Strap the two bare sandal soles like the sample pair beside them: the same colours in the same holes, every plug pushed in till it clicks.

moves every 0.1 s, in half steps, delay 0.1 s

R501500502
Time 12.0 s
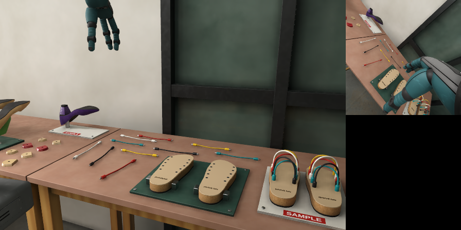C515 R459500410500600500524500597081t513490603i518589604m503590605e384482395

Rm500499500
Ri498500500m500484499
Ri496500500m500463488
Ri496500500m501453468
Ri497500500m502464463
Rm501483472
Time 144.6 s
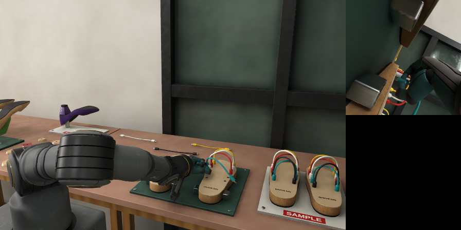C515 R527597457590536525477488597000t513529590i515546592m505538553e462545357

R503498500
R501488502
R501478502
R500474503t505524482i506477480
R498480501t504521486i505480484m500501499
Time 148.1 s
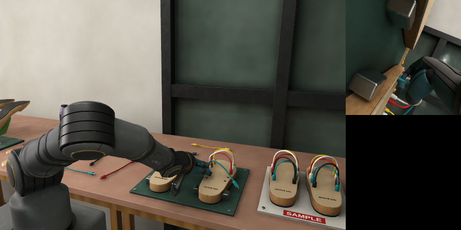C515 R527599456587545521478498597000t514530590i515546592m505537553e462535364

hold
hold
hold
R501506502t503516490i504483488
R501500502t501503499i501496499
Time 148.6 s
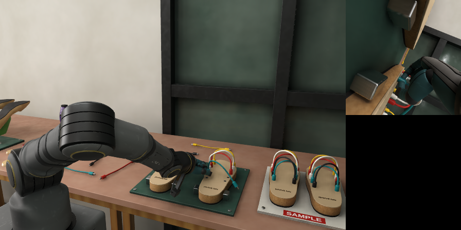C515 R527599456587545521478498597000t514530590i515546592m505537553e462535364

R501498502t500499500i500501500
R501498502t500499500
R493496500t500498499i500502499
R483490497i500502500
R472476496501504504500t500493500i499508499m500499503
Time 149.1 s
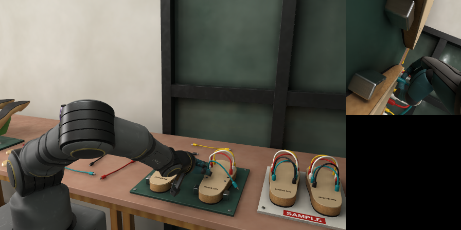C515 R527599456587546520478499597003t514527590i515549592m505538553e461533364

R466464495502508509500t500495501m500499506
R471448494501516519500t500498501i499505500m500499506
R479438498503522528500t501501500i500501500m500500505
R487442499503524528500m500500504
R491456504504518522500
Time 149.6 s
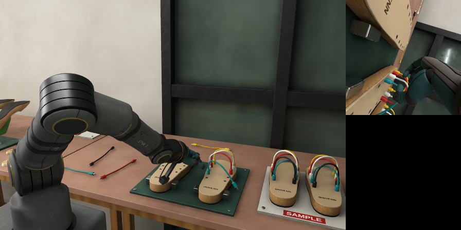C515 R521589455582556512488495599010t514523590i515555592m505536560e449518370

R495474504502510513500
hold
hold
hold
Rm500500501
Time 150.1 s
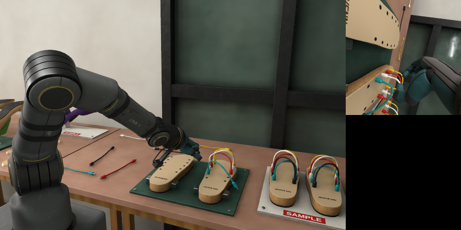C515 R520585455578562508495493600010t515524590i515555592m505536562e445514373

Rt500498504i499504505
Rt500489511i498514512
Rt499476514i498526513
Rt500471509i499526507
Rt499476503i501519500
Rt499487499i501508498
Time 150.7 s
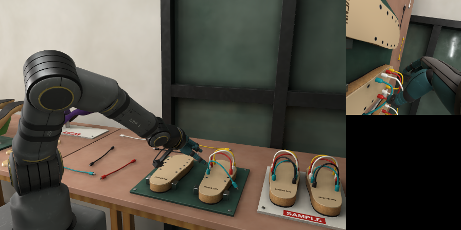C515 R520585455578562508495493600053t514495604i513586605m505536563e445515373

hold
hold
R506496498501506504500t500503501i500497501
R511492494502510509500t500509501i500492501
R520486490503516515500t500511501i500488501
R528480487504520519500t500512500i500489500
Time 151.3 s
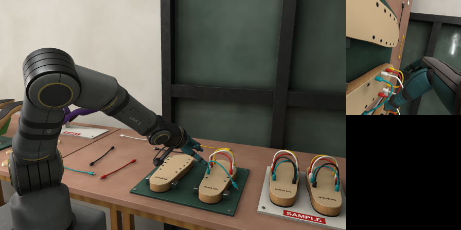C515 R521584454576564506499493600051t513496605i513581606m505536563e444514374

R534476485504524522500t499510500i499490500
R534474485505526524500t499511500i499490500
R534476485505526524500t500512500i500490500
R534478485505526524500t500511500i500490500
R534484485504526522500t500509500i500488500
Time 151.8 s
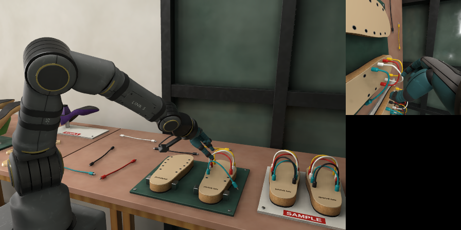C515 R528580450564576495518491598026t513512605i513565606m505536563e440509383

R534490485504526522500t500508500i500493500
R532498486505524521500t500506500i500495500
R532506486504522519500t501512497i502485496m500500499
R531514485504524519500t500502500i500497500m500501500
R531520485503524520500t500506498i501493498
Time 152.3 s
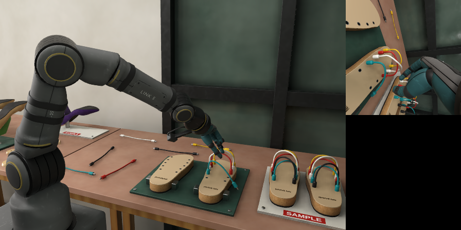C515 R534579447549586488537492592005t513525604i513550604m505536562e441507393

R533526483504526522500t502518494i503484493m500500498
R534528482505526524500t500500501i500504501m500499500
R534530482505526524500i498509502
R534530482504524522500i498511503m500500501
R527536485503520518500i499504501
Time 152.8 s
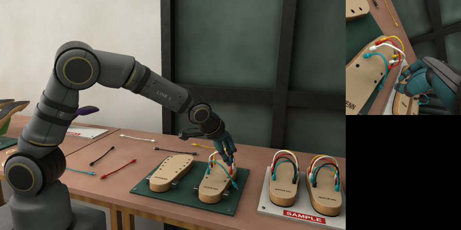C515 R542586443529594483557498582005t513527605i513552605m505536562e449510399

R517542490503514510500
R508540494t500499500
R504532499501502502500
R501520502
hold
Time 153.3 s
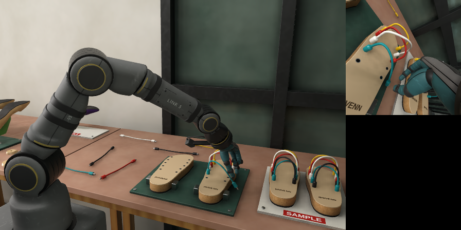C515 R544594441523596482562500579007t513525605i513553606m505536562e454513400

hold
hold
R498508501
R497518502
R495524506
R493524508t500504500i500496500
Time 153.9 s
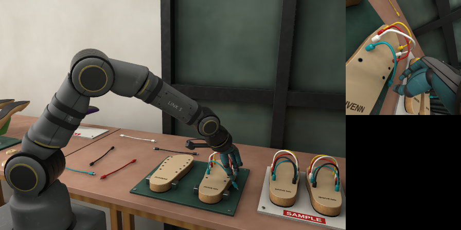C515 R543596441523596482562500579007t513525605i513553606m505536562e455514400

R492520509t500506500i500494500
R492516506
R495508506t500506500i501494500
R497504502t500505500i501494500
Rt500506500i501494499
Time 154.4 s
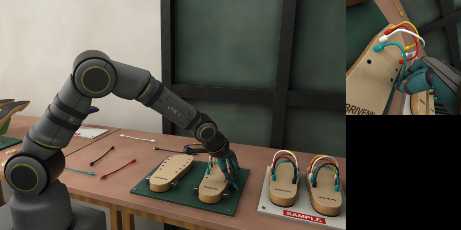C515 R542599443523596482562500579000t513531605i513548606m505536562e456514401

Rt500507499i501493498
Rt500509499i501493498
Rt500513496i502488496m500500499
Rt502521491i504479491m500500497
R501498502t503530486i506469484
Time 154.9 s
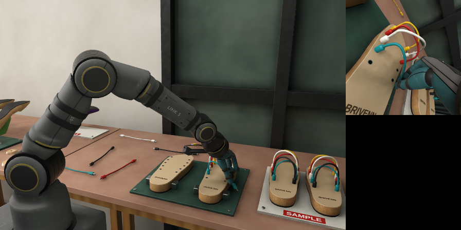C515 R542600443523596482562500579000t513534606i514547606m505536562e456514401

R500486500505500506500m500500497
R502472499512502513500m500500497
R500454497521504525500
R500444497528506531500m500500497
R498452497533506538500
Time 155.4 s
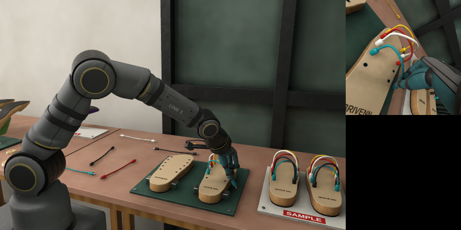C515 R542596443516598488563500578000t513534606i513546606m505537558e456514398

R495468496537506540500m500500497
R492484496539506543500
R490492497539506543500m500500498
R489500498538506542500m500501498
R490504500534506539500
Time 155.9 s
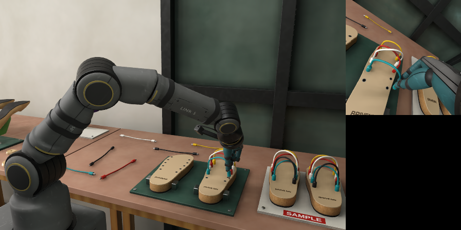C515 R539589443482597517567499575000t513534606i513546606m505537554e462520389

R490510500524504529500
R494510502516502518500
R494508502
hold
R498502501
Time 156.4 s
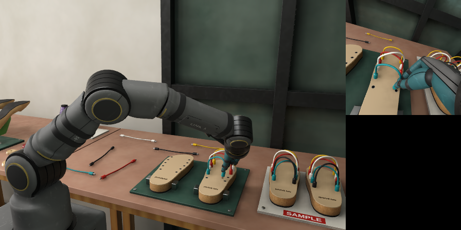C515 R537590443467589531569500573000t513534606i513546606m505538553e465524387

hold
hold
R509502498
R515504497
R515508497
R509510498
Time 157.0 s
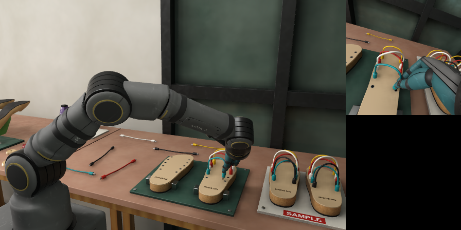C515 R538591443467589531568500573000t513534606i513546606m505538553e467526387

R503512500
R498512501
R494510502
R491510502t502527488i505472486
R492508503t501522492i504477490m500500501
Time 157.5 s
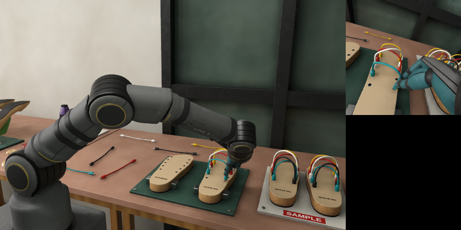C515 R539593443467589531568500573000t513534606i513546606m505538553e467527386

R494508502t500516494i503482493m500500502
Rt500512496i502486495m500499503
Rm500499504
hold
hold
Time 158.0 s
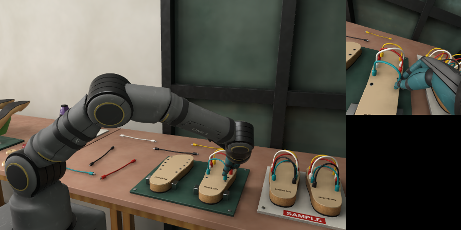C515 R538593443467589532569500573000t514534606i514546606m505537556e467526386

R500512503m500500502
R498516504
R498520504
R497522502
R498522501
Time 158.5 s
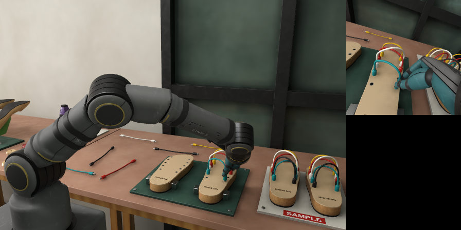C515 R538594443467589532569499573000t514534606i514546606m505537559e467527386

hold
hold
hold
R500508503t500511497i502488496
R501502502t499504498i500495498m500500502
Rt499496499i499502499m500500503
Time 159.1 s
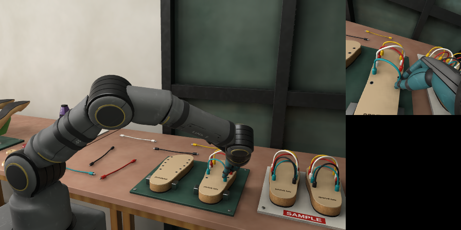C515 R538595443467589532569499573000t514534606i514546606m505537559e467527386

R501500502t499493499i499505499m500500503
R505496496t499493499i499505499m500500502
R510484490i499505499
R519468481t500498500i500502500
R523454478
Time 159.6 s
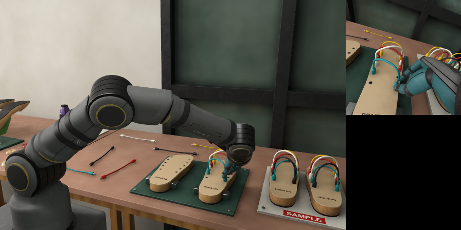C515 R539594442467589531568500573004t513527605i513551605m505536562e468527386

R522448479
R517452485t500501500
R510468493
hold
hold
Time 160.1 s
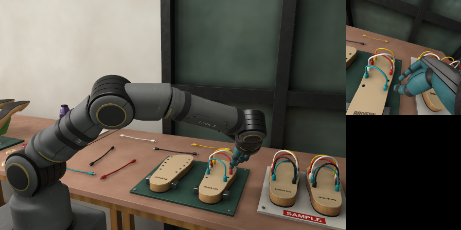C515 R543584438467589531569500573005t513527605i513552605m505536562e468527387

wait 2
Rt500496500i499505501
Rt500485502i499517502
Rt500472501i499529500
Rt500468498i500531497
Rt500475497
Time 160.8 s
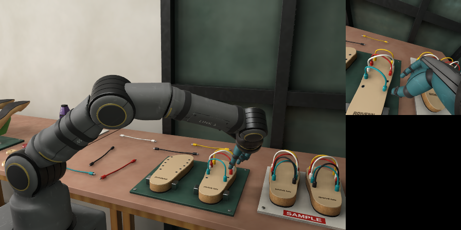C515 R543584438467589531568500573025t513514607i512568607m505536562e468527387

hold
hold
hold
R498498504t500501501i500499501
R491490514501498502500t500509500i500490498
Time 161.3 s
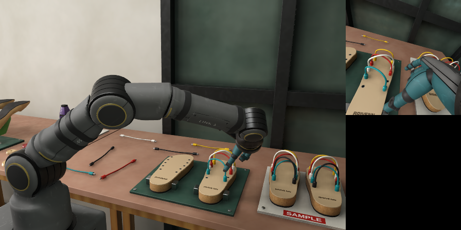C515 R543584438467589531568500573060t512490603i513589604m505536562e468527387

R481482531502496503500t500513496i500483490
R467468557505494506500t500512494i500485488
R455460578504492509500i501490489
R446462592506490511500t501502493i501490495
R442476597506488511500i501490499
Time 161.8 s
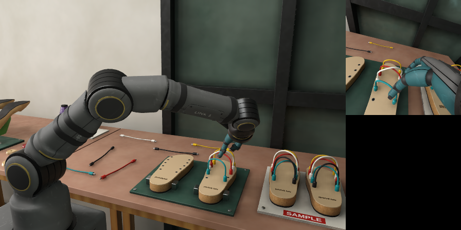C515 R535578450461586532565501576029t514510606i513567592m505536562e465523391

R444498599508488511500i501489500
R444516599508488511500t499498488i501495500
R442530597508488511500t500506492i501496499
R442536597508488511500t501510495i500498500
R442538597507488512500t501510497
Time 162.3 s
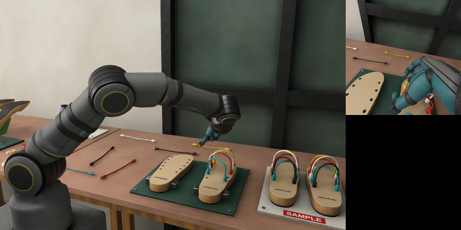C515 R523580469452581532558502581024t513511592i515557591m505536562e466523395

R442538597507488512500t501510499
R442538597507488510500t499501499i500498499
R442538597507490510500t500503499i501494497m500500498
R442540597507490510500t500501500i500500499m499500500
R444538599508490511500t501503501i500502501m500500501
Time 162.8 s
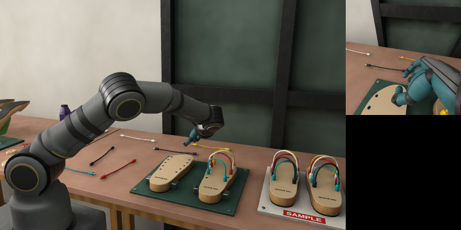C515 R510588490442575532550503586013t514519590i515553590m505536561e470527403

R444538599508488511500t500501500i500501501m500500501
R442538597508488511500t501506498i501494498m500500499
R442538597507488510500t500502500i500499500m500501500
R442538597507490510500i499502501m500500501
R442538597507490510500m500500501
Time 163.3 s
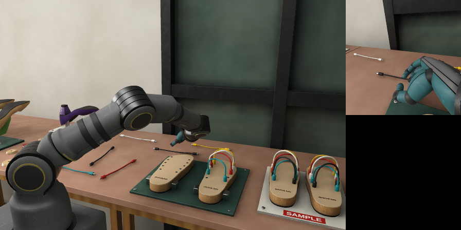C515 R496597514432567530541502591009t514524590i515553591m505537562e474539417

R444536593508490511500
R454530576507492510500i500501500
R467524557505494506500
R481512531
hold
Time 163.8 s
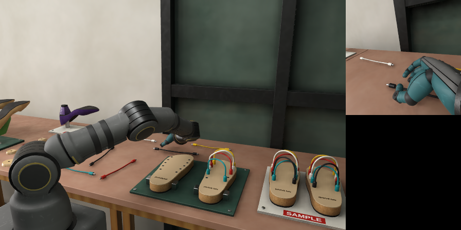C515 R486603529427562528536500593010t514523591i515556592m505537562e474548427

hold
hold
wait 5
R487510502500498500500
R473524507
R467534509
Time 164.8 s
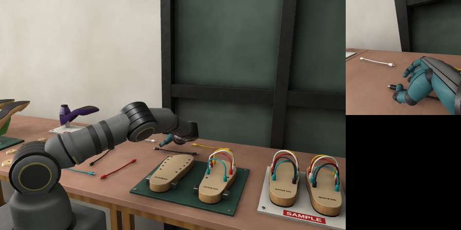C515 R485604530426562528535500594010t514523591i515556592m505537562e474550429

R472534509t500503500i500497500
R480532507t500505500i500495500
R488526504
Ri501495500
R498508501i501495500
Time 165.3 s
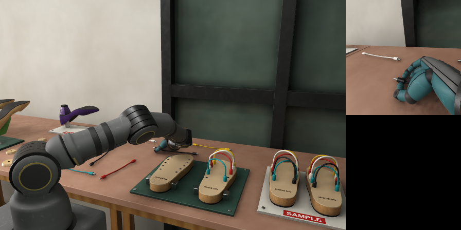C515 R480611531426562528535500594004t514527591i515552592m505536562e474552430

Rt500501500i500495500
Rt500499500i500501500
Rt501506497i502492496m500501500
Rt502514492i503485490m500500498
Rt503520488i504480486m500500497
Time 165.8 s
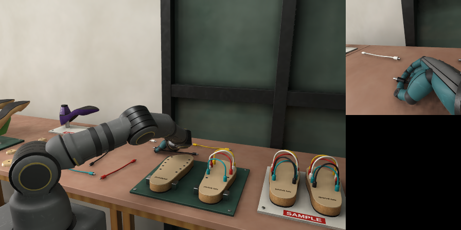C515 R480611531427562528535500594002t515528590i516549592m505536561e474552430

R499502498500498503500t503520488
R499486498m500500497
R499470498i504481486
R500452500t502518489i504482488m500500497
R500450500t502515492i503485491
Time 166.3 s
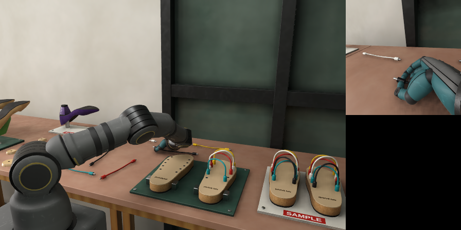C515 R479609531426562527534500594000t515529590i516547591m505537557e474551430

R500464500t501510495i502489494m500500498
Ri502490494m500500498
Rm500500498
R500498500t501510495m500501498
hold
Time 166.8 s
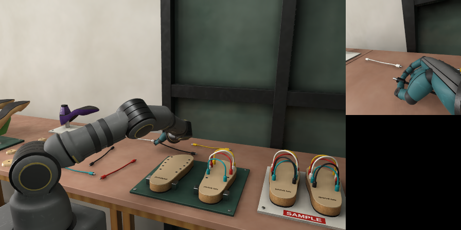C515 R479603531426561527534500594000t515529591i516546592m505537554e473547429

hold
R503484498501502494500t502513493i502487492
R506464498502502486500
R511430494504504475500
R515400494506506464500
R520384480507508455500
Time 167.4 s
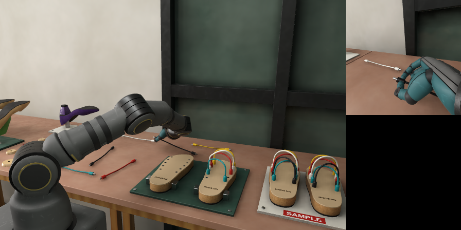C515 R481597531431566529535497593001t515529591i516546592m505538553e472542427

R526384461508510450500
R531396440508510444500
R536412424509510441500t502515491i503485490
R538432413511510440500t502518489i503483488
R538450407509510438500t503520487i504481485
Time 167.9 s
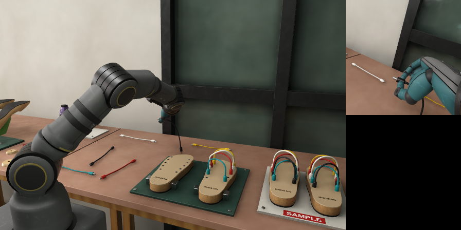C515 R489573520467586539537474589000t515529591i516546592m505538553e460518410

R538462407509510438500t503523485i505479483
R540472406507510438500t504525482i506478480
R542478405508510437500t504526480i506477478
R542480405508510437500
R543478406511510437500t504524483i506478481
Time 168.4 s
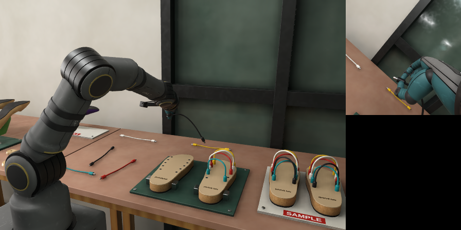C515 R498566502508589546527454584000t515529591i515546592m505538553e455514392

R543476406511510437500t503521485i505480483m500500499
R543478406511510437500t504522484i506479482
R543482406510512436500t503521486i505480484
R543498406509512438500t503522484i505479482
R547518406509510441500t503518488i504482486
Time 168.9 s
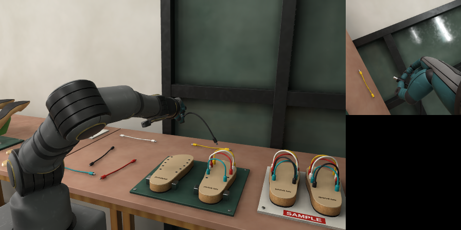C515 R510561480555567550505437578000t515530591i515546592m505538552e458533360

R547544408508508454500t502514491i503485490m500501499
R545568412505506466500t502512492i503487491m500501500
R537582426497502480500
R533584436488502487500t502513493m500500501
R526574451473500487500
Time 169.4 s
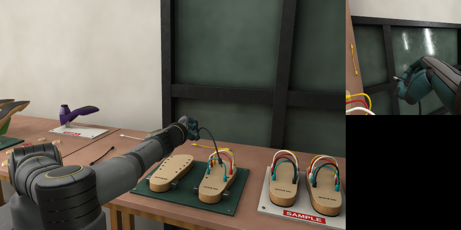C515 R520572460574546550489435576001t515529590i516546592m505539552e455563345

R520560463457500482500
R515548474446500478500t502516490i504485489
R513542478441500474500t502519488i504483487
R511544482445500476500t503521486i505481484
R510546483450500480500t502520488i504482486
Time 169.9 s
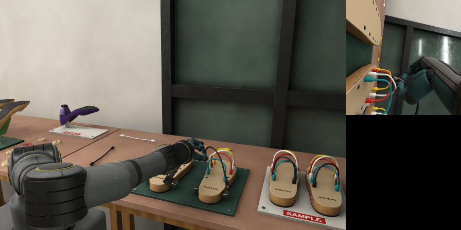C515 R524584452582547534481467592001t515529590i516546592m505538552e453547348

R507542490465502486500t501516491i503485490m500500499
R504534495480502493500t501513493i503488492
R502522499
R500512500497500500500m500500501
hold
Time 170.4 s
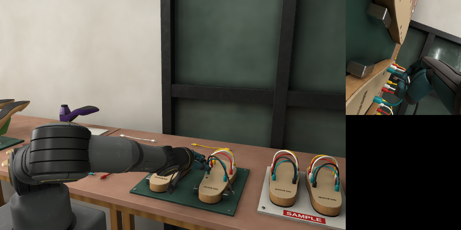C515 R526592450586546524480487597001t515529590i516546592m505538551e454540352

hold
hold
hold
hold
hold
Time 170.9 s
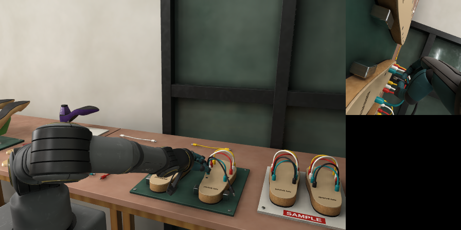C515 R526592450586546524480487597001t515529590i516546592m505538552e454540352

hold
hold
hold
hold
hold
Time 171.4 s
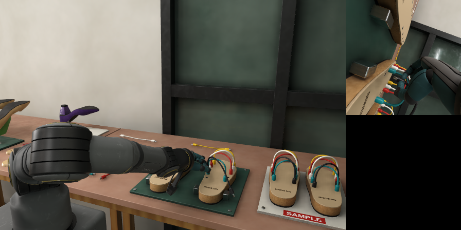C515 R526592450586546524480487597001t515529590i516546592m505538552e454540352

hold
hold
hold
R501510504495500496500
R501518504490500493500
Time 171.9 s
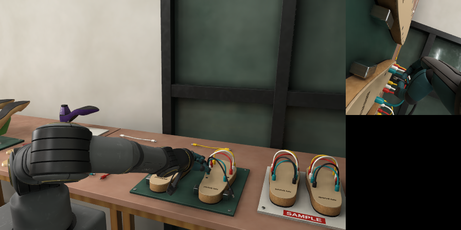C515 R526592450586546524480487597001t515529590i516546592m505538552e454540352

R499522506487500489500
R501520504488500491500
R500518503
R500516503496500498500
R500514500
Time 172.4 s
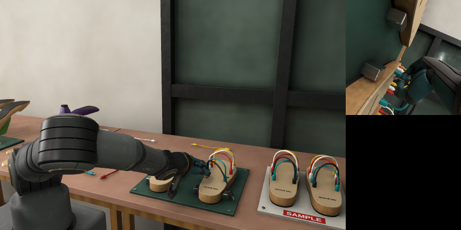C515 R526597450588542521479496598001t515529590i516546592m505538552e457538356

R500512500t502514492i503486491
R501510502t503517490i504484488
Rt503519488i504482486
Rt504522486i505480484
Rt504524484i505478481
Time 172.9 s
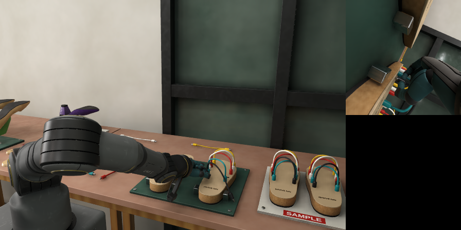C515 R526598450588542520479496598001t514529590i516546592m505538552e457538356

Rt505526482i506477479
Rt505526481
R500506500
R502508499
R502512499
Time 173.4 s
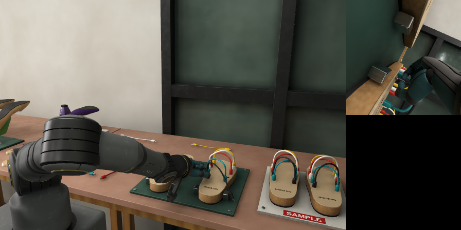C515 R526598450588542520479496598000t514529590i516546592m505538552e457538356

R502514499
hold
hold
hold
hold
